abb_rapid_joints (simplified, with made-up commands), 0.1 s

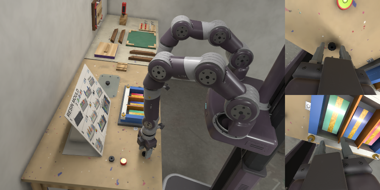R joints -13 55 22 93 -1 10 -31, 426 -102 87, 0 0 -100, 71 -70 0, 49. L joints -4 57 35 93 2 -6 51, 362 166 29, 0 0 -100, 75 -67 0, 49. Torso joints 878. Base. Camera 253 839 922, 18 -76 -62, -94 -31 11
T_ROB_R: MoveAbsJ [-13.4,55.5,21.8,92.9,-0.7,9.6,-31.5], v10, fine, tool0;
T_ROB_R: g_MoveTo 49.4;
T_ROB_L: MoveAbsJ [-4.5,57.4,34.6,93.5,1.6,-5.7,51.2], v10, fine, tool0;
T_ROB_L: g_MoveTo 49.3;
Set_torso [877.5];
Set_base [0.0,0.0,0.0];

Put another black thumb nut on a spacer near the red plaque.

T_ROB_L: MoveAbsJ [-4.4,59.7,34.7,91.5,1.5,-6.0,53.2], v100, fine, tool0;
Set_base [0.1,-0.1,0.0];
